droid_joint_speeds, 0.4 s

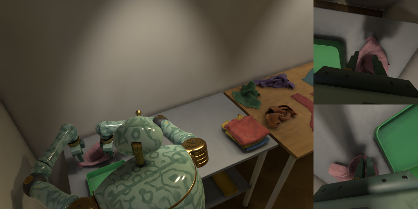R joints 85 8 -78 82 112 -119 48, 518 3 67, 0 0 -100, -89 46 0, 7. L joints 89 30 -76 83 117 -113 -16, 576 154 94, 0 -7 -100, 97 -25 2, 41. Torso joints 242. Base. Camera -389 199 1152, 67 -38 -64, -53 -84 -6

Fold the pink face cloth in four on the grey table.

[0.17, 0.26, 0.01, 0.42, 0.32, -0.16, 0.23, 0.93, 0.01, 0.00, 0.00, 0.00, 0.01, 0.00, 0.01, 0.63, -0.002, 0.000, 0.000, 0.000]
